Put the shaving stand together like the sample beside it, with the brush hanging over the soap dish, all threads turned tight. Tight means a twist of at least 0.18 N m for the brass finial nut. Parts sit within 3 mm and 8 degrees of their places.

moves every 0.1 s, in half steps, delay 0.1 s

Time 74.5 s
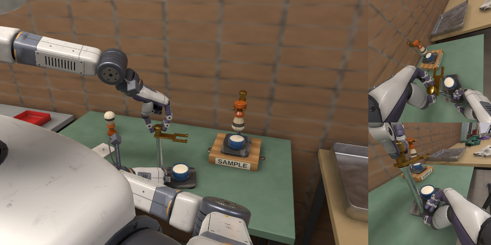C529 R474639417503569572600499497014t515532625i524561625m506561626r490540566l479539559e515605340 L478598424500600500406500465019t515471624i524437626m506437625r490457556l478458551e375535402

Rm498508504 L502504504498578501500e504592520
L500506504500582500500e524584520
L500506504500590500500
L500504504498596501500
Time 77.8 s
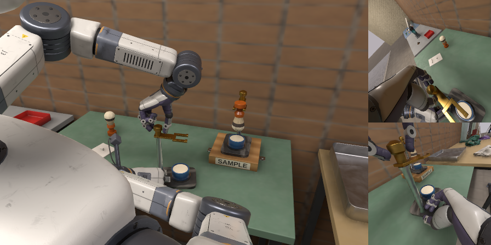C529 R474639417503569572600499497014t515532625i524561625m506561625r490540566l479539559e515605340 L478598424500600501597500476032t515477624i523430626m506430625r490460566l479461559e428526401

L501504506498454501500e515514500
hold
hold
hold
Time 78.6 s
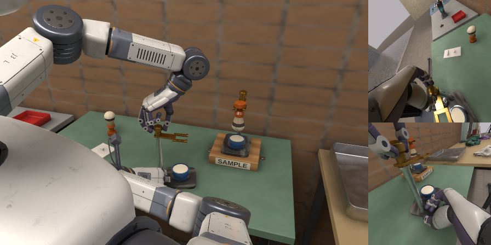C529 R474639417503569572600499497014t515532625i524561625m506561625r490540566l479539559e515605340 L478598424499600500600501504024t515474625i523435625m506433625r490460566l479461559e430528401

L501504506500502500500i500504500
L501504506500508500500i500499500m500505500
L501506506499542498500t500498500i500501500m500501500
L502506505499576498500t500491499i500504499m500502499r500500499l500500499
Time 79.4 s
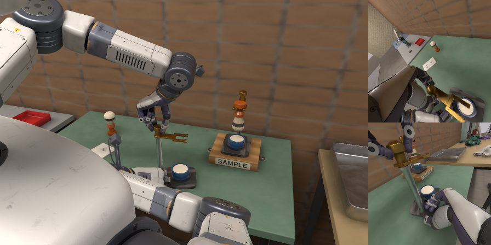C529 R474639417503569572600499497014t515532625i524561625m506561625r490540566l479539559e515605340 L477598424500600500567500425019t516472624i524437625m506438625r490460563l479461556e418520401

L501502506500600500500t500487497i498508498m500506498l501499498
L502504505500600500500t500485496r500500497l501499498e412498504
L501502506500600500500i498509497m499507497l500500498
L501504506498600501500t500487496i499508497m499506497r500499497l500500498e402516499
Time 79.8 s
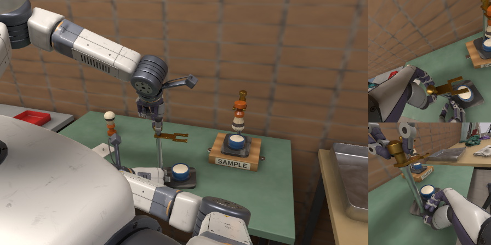C529 R474639417503569572600499497014t515532625i524561625m506562625r490540566l479539559e515605339 L478598424500600501496501400020t516472624i524437626m506437625r490460559l479460554e399520402

L501504506498600501500t500486496i499509497m500507497l500500498
L500504504497598499500t500485496i499510497m500507497e414528494
L500504504497586499500r499499499l500499499
L501504506499578498500l500499499
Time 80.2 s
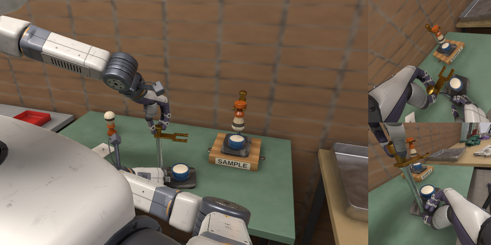C529 R474639417503569572600499497014t515532625i524561625m506562625r490540566l479539559e515605340 L478598424499600501431500428019t515471624i524436625m506437625r490459557l479459552e381525401

L501504506497572499500
L501502506497568499500t501486496r500499499e475542507
R503532503 L501504506498568501500e480564513
L501504506498568501500i498509497r500499499e490582517
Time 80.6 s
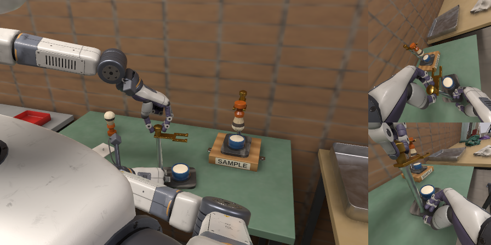C529 R474639417503569572600499497014t515532625i524561625m506561625r490540566l479539559e515605339 L478598424500600501404500473019t515471624i524437625m506437625r490458556l478459551e375535402

L501504506498576501500t501491497i498507498m500505498r500499499e507592521
Rm497509505 L501504506498582501500e524582520
L501504506498590501500
L500504504500596500500
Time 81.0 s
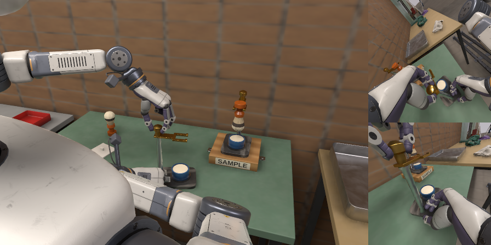C529 R474639417503569572600499497014t515532625i524561625m506561625r490540566l479539559e515606340 L478598424499600500406499534020t515472624i524437625m506437625r490457556l478459551e381552407

L500504504499568498500
L500502504499528498500
hold
Lt501489497
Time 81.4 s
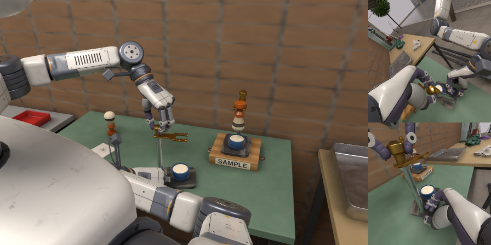C529 R474639417503569572600499497014t515532625i524561625m506561625r490540566l479539559e515606340 L478598424501600500420501561020t515472624i524437625m506437625r490457556l478459551e387554409

hold
Lt500496499i500503499m500502499
Rm498510505 L501502506501494502500t500501500i500499500m500499500
L499504507501464502500t500503500i500497500m500497500
L499504507500426500500t500504500i500495500m500495500e443482485
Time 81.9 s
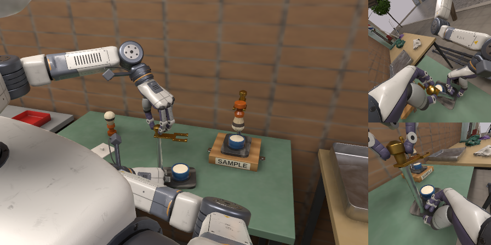C529 R474639417503569572600499497014t515532625i524561625m506561625r490540566l479539559e515605340 L478598424500600501414499551023t515474624i524435625m506436625r490457556l478459551e384554408

L498502505500412500500
L500504504499414498500t500501500m500498500e453462481
L504506505499420498500i500498500m500498500r500502503l500502502
L503504507500420500500
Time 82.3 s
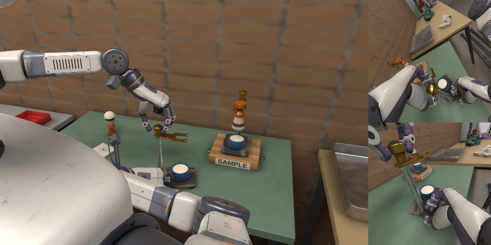C529 R474639417503569572600499497014t515532625i524561625m506562625r490540566l479539559e515605339 L477598424500600501401500489030t515476624i524431625m506432625r490458556l478459551e374546404

L502504505498422501500r500501506l500501505e499464494
L502502505499422498500r500501504l501501504e514456496
L503502507500422500500
L503504507500418500500m501499500r500500502l500500502
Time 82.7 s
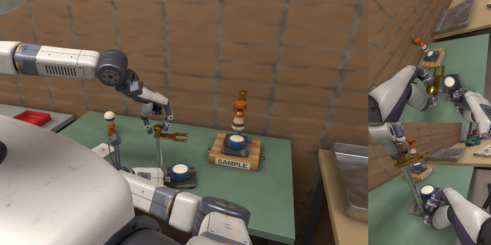C529 R474639417503569572600499497014t515532625i524561625m506562625r490540566l479539559e515605339 L477598424500600500423500436031t515476624i524430625m506431625r490460562l479461556e376539404

Rm497509504 L502506505498410501500r500500502l500500502
L502504505498404501500r500500502e578476514
L503504507500398500500r500500502l501500502
L503504507500398500500r500500502e598484510
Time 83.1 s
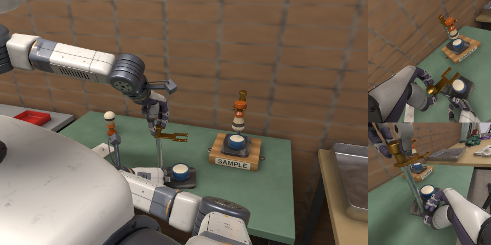C529 R474639417503569572600499497014t515532625i524561625m506562625r490540566l479539559e515605339 L477598424500600500483500401031t515476624i524430625m507430625r490460564l479461559e391534407

L502506505498396501500e598486505
L502504505499398503500
Rm497509505 L502506504499398503500e593486492
L502506504496398502500e591460478
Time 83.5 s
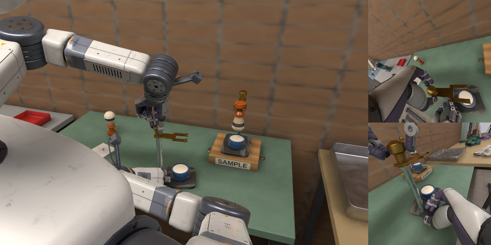C529 R474639417503569572600499497014t515532625i524561625m506562625r490540566l479539559e515605339 L477598424500600501557501418031t515476624i524430625m507430625r490460566l479461559e411532407

L502504505498398501500e585462474
L502502505498400501500e570476476
L500504504498400501500e565486478
Rm498509506 L502504505500408500500e548500485
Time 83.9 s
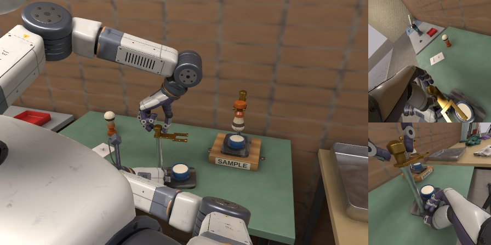C529 R474639417503569572600499497014t515532625i524561625m506562625r490540566l479539559e515605339 L477598424500600500598500482031t515476624i524430625m507430625r490460566l479461559e428525401

L502504505500448500500
L501504506498482501500
hold
hold
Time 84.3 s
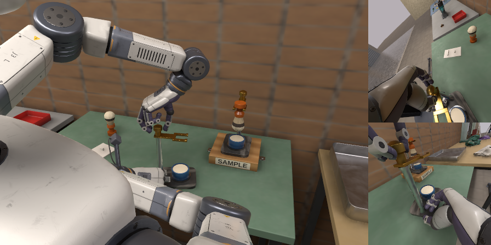C529 R474639417503569572600499497014t515532625i524561625m506561626r490540566l479539559e515605339 L477598424499600500600501506031t515476624i524430625m507430625r490460566l479461559e431526401

L502506505t500496500i500505500m500504500
L502506505499504498500
Li500505500m500504500
L501504506500502500500t500497500i500506500m500505500
L501504506t500502500
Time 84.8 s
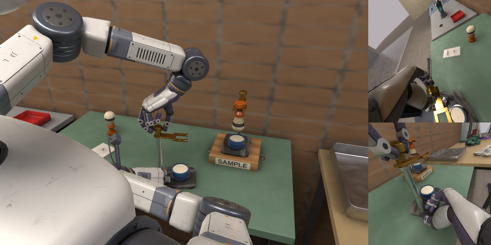C529 R474639417503569572600499497014t515532625i524561625m506561626r490540566l479539559e515605339 L478598424500600500600500504024t515473624i524435626m507434625r490460566l479461559e430526401

L501504506498510501500i500501499m500505500
L501504506498542501500t500497500i499503499m499501500
L503504507500576500500t501489498i499506498m499503498r500500498l500500499e476472495
L503504507500594500500t501486497i499508498m500504498r500500497l500500497e463464495
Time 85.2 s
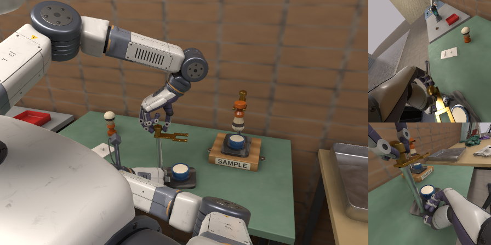C529 R474639417503569572600499497014t515532625i524561625m506561626r490540566l479539559e515605340 L477598424500600500598500482022t515474624i524437625m506437625r490460566l479461559e427523400

L501504506498600501500t500489497m500505498l501500497e449468498
Rm497510504 L501504506498600501500t500488497i498509498m500506498r500500497
L501504506500600500500t500487496r500500497l501499497
L501504506500600500500t500485496i498510497m500507497e418486503
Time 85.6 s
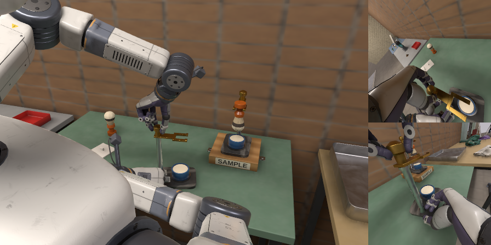C529 R474639417503569572600499497014t515532625i524561625m506562625r490540566l479539559e515605340 L477598424500600500559500419020t516472624i524438626m506438625r490460562l479461556e414518401

L500504504498600501500t500484495r500500497l500500498
L502504504498600501500r500499497l500500498
Rm498509505 L500504504497602499500l500500498e391538511
L500504504497602499500
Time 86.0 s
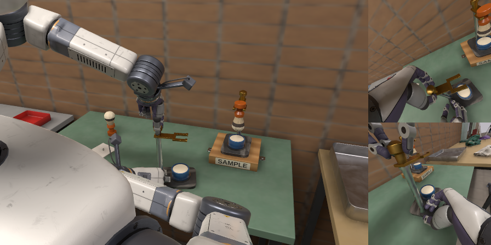C529 R474639417503569572600499497014t515532625i524561625m506562625r490540566l479539559e515605339 L478598424499600500487500401019t515472624i524438626m506437625r491459558l479460553e394521402

L500504504499598498500t500485496r499499498l500499499
L500504504499588498500
L501504506497576499500e456522493
L501504506498570501500r500498499l500499499
